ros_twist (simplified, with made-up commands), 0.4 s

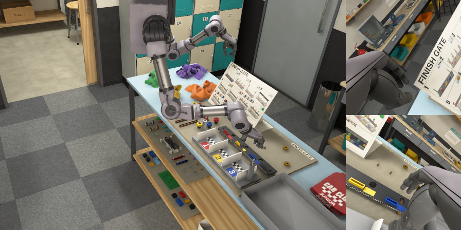R 526 -336 127, 1 1 -100, 91 42 2, 70, tips 15 4 125, 24 89 125, 5 90 125, -15 89 122, -36 87 110. L 479 329 325, 0 0 -100, -100 0 0, 17, tips 15 -31 124, 22 -62 126, 5 -63 125, -11 -40 66, -27 -38 59. Base. Camera 106 -1659 1203, 2 82 -57, 100 1 4

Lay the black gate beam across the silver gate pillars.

right_twist: {linear: {x: 0.019, y: 0.187, z: -0.112}, angular: {x: -0.02, y: 0.03, z: 0.20}}
right_gripper: {position: 0.068}
right_thumb: {thumb_x: 0.001, thumb_y: -0.001, thumb_z: 0.000}
right_index: {index_x: -0.001, index_y: -0.004, index_z: 0.000}
right_middle: {middle_x: 0.000, middle_y: 0.000, middle_z: 0.000}
right_ring: {ring_x: 0.000, ring_y: 0.000, ring_z: 0.000}
right_little: {little_x: 0.000, little_y: 0.000, little_z: 0.000}
left_twist: {linear: {x: 0.000, y: 0.000, z: 0.000}, angular: {x: 0.00, y: 0.00, z: 0.00}}
left_gripper: {position: 0.017}
left_thumb: {thumb_x: 0.000, thumb_y: 0.000, thumb_z: 0.000}
left_index: {index_x: 0.000, index_y: 0.000, index_z: 0.000}
left_middle: {middle_x: 0.000, middle_y: 0.000, middle_z: 0.000}
left_ring: {ring_x: 0.000, ring_y: 0.000, ring_z: 0.000}
left_little: {little_x: 0.000, little_y: 0.000, little_z: 0.000}
cmd_vel: {linear: {x: 0.000, y: 0.000}, angular: {z: 0.000}}
